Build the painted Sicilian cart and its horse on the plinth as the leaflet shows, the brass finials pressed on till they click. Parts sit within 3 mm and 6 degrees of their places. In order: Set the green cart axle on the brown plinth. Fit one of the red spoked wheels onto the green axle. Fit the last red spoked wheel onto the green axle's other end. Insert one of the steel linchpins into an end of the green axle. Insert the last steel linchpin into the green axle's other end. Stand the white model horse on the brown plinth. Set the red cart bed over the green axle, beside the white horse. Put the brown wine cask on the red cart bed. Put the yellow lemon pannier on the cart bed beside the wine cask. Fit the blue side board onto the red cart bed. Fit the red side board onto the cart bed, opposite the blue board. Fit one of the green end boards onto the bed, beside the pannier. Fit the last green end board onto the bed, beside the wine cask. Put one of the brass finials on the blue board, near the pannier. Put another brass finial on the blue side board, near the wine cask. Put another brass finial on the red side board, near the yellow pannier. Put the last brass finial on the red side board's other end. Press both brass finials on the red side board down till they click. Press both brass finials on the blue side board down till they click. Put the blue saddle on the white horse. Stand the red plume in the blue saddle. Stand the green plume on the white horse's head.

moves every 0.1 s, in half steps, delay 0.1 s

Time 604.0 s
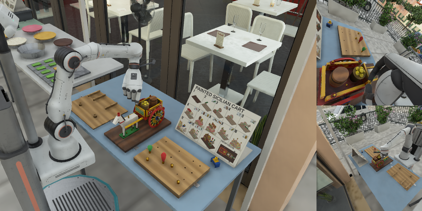C536 R476732572499600502500502400001t524549654i526581656m510564589r486561580l469559572e401645531

R501498498
R501500498
Rt501506498i501494497
Rt500502499i500498499
Rt500499500i500501500
Rt500499500i500501500
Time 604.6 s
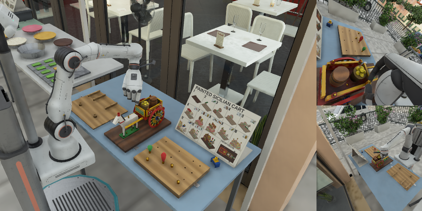C536 R476732572499600502500502400002t524549654i526581657m510564589r486561580l469559572e401645531

Rt500498500i500502500
Rt500498500
Rt500494501i499507500m500499502r500499502l500499502
Rt500494500i499507500m500499508r500500505
Rt500497500m500497510r500499506l501497507
Rm499498510r500499504l501498505
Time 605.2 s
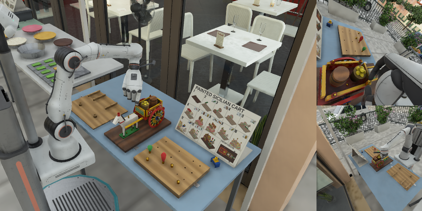C536 R476732572499600502500502400012t524542655i525588657m510563592r486560582l469558574e401645531

Rt500501500m499500508r500496506l502497505
Rr500498507l501498504
R498496499r500498505l500500502
R498482499m500500502r500500503l500500502
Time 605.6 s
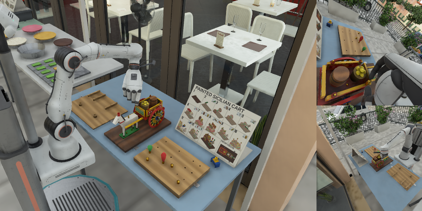C536 R476732572499600502500502400012t524542654i525591657m509561604r486557590l470554581e401645531

R499464496r500500502l500501502
R503458480500496500500
R507460462499492502500l501501502
R513476433500488500500
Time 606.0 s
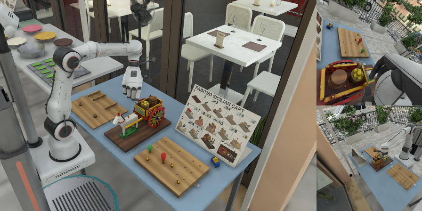C536 R476726571499600502501502400012t524542654i525591657m509561605r486557594l469555583e400644530

R519492409500484500500
R520498399498480499500
R520498401499480497500
R519498398499480497500
